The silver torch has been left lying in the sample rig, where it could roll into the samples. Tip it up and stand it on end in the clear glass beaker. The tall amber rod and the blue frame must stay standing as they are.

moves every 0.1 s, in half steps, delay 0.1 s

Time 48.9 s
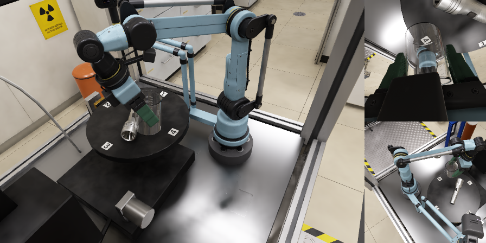C543 R473602369532593516456500590072

R500500503501542496500
R500500503501540496500
R500500503501540496500
R499500501500542494500
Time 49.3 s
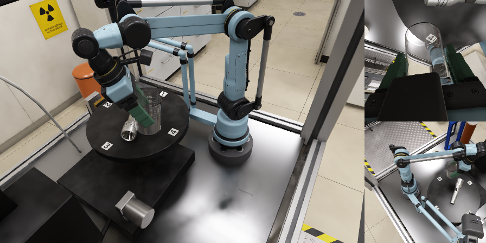C543 R473602369538592507483500598072

R499502501500542494500
R500502500500540492500
R501502501500540492500
R500500503498542493500
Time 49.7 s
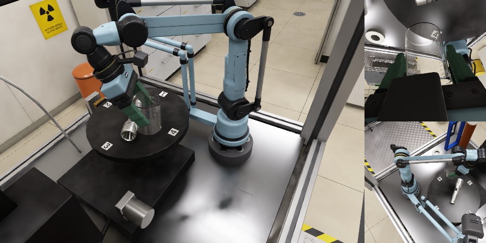C543 R473603370543590495511500599072

R499502501500538494500
R494506500498526496500
R493508502500516497500
hold
